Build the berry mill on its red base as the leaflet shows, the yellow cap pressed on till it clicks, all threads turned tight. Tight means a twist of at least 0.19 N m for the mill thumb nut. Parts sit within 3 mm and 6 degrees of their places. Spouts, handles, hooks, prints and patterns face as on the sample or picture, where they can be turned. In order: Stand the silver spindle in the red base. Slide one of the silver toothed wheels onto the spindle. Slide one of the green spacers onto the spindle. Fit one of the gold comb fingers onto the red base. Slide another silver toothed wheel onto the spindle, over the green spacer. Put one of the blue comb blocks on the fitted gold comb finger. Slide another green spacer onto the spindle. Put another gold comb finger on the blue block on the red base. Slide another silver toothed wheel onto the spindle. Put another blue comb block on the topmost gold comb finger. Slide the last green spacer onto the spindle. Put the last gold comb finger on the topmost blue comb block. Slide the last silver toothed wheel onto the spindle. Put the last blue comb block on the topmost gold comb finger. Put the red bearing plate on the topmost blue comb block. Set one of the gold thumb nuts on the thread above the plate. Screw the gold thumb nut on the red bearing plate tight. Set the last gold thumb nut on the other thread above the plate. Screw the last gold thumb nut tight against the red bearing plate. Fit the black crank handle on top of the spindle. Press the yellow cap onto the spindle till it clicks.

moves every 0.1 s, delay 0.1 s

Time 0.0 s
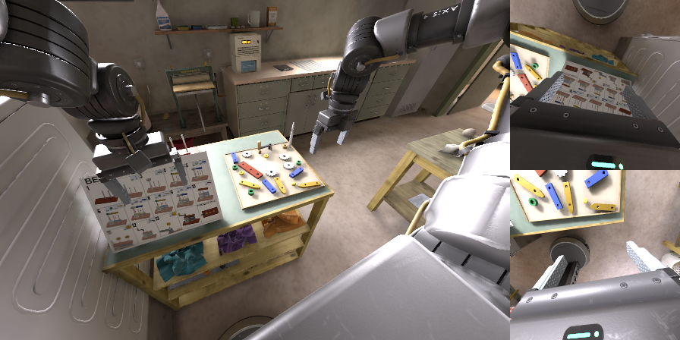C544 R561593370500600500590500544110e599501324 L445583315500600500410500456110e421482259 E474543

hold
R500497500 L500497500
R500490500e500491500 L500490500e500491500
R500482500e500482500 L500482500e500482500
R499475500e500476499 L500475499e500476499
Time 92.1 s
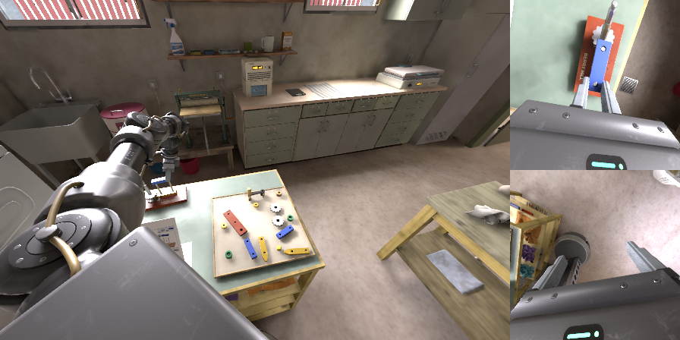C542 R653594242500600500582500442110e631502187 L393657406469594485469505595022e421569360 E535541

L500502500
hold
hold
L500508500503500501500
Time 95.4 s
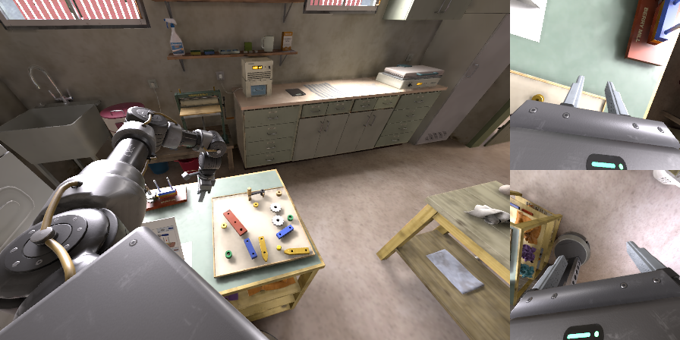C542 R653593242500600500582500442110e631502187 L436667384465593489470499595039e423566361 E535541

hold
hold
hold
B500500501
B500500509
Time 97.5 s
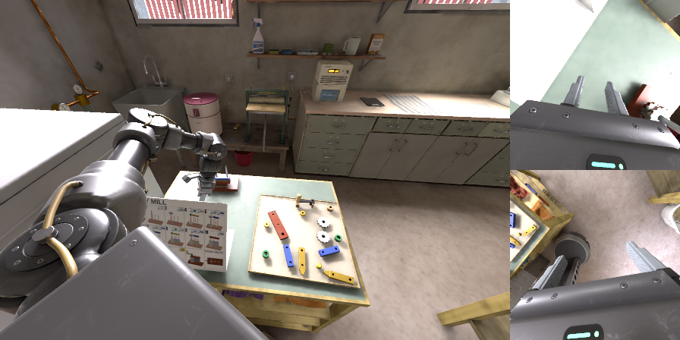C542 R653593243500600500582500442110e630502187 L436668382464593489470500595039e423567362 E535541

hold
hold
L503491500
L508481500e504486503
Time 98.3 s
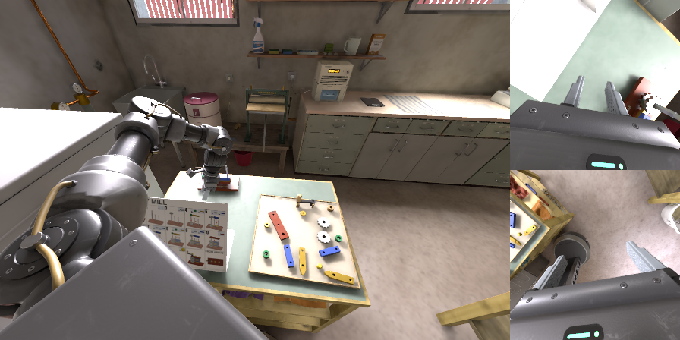C542 R653593242500600500582500442110e631501187 L444659381464593489470499595039e430558363 E535541

L549485487e545483504
L549489483499500501500e547486502
L548493479499500502500e543494501
L549495477e546493498
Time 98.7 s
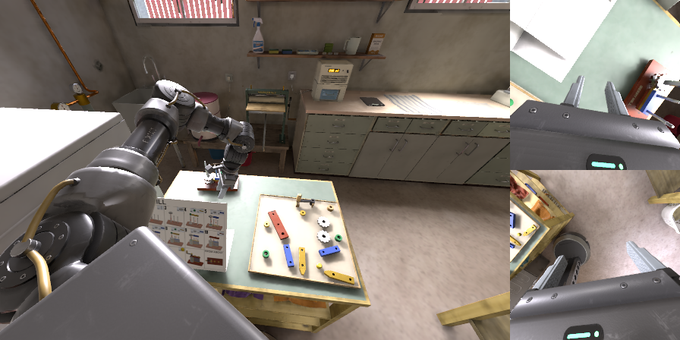C542 R653593242500600500582500442110e630501187 L464651376462592488471500596039e447550365 E535541

L545500473499500501500e544495496
L543501470499500502500
L542503467
L538507465499501501500e540503491
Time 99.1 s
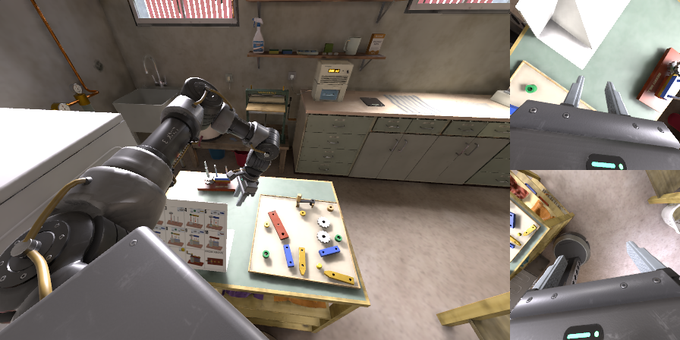C542 R653593242500600500582500442110e631501187 L481651367460591488471500596039e466549363 E535541

L536511462499501501500e542502489
L532512460
L530517458499500501500
L526521459499500501500
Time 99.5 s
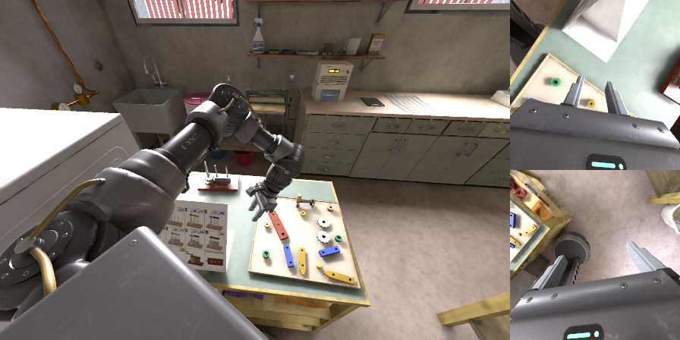C542 R653593242500600500582500442110e631502187 L499655349457590488472500596039e483552359 E535541

L521525461500500501500
L517529464500501501500
L512530472
L507530480499500500500e516523489
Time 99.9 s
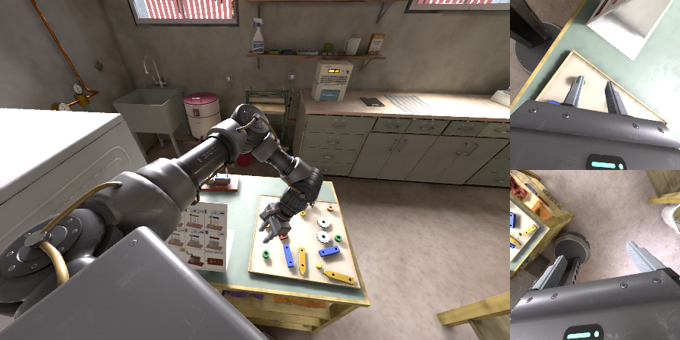C542 R653594242500600500582500442110e631502187 L508663334456589488472499596039e495563353 E535541

L503524490e511516492
L501517496500500500500e505513495
L500509499
hold
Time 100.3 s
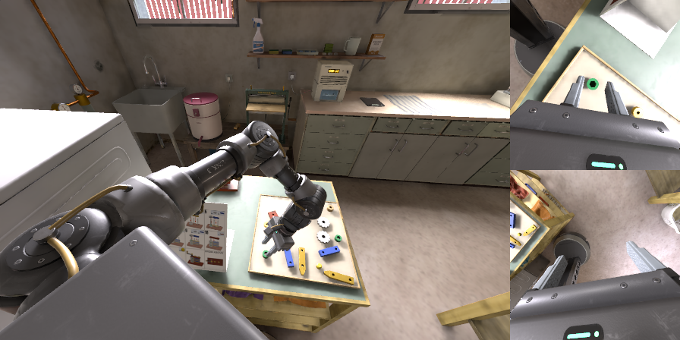C542 R653594242500600500582500442110e631502187 L510676327455588487472500596039e500571349 E535541

hold
hold
L499508500
L499516501
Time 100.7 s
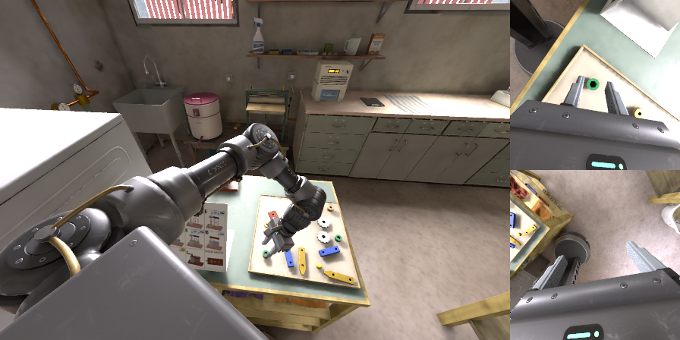C542 R653593242500600500582500442110e631502187 L511676327455588487473500596039e501572349 E535541

L499521501
L500520501
L500518499
L500513499
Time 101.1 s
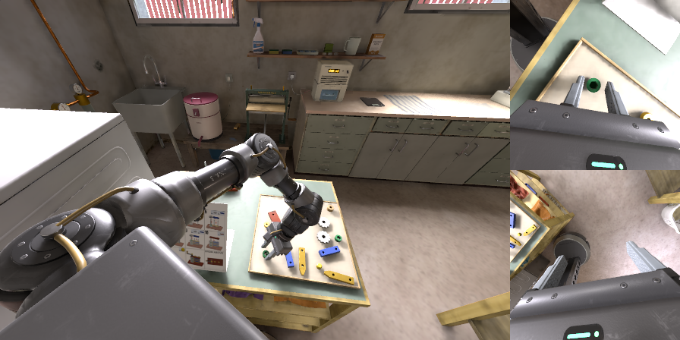C542 R653593242500600500582500442110e631502187 L510684327455588487472500596039e501578347 E535541

hold
hold
L500500501
L500500501500500500461
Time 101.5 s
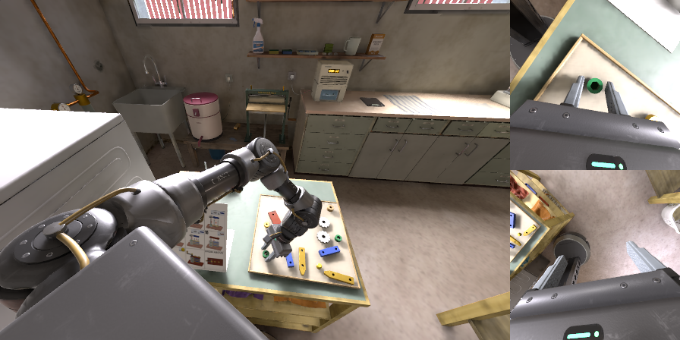C542 R653593242500600500582500442110e631502187 L510687327455588487473500596039e502581347 E535541

hold
hold
hold
hold
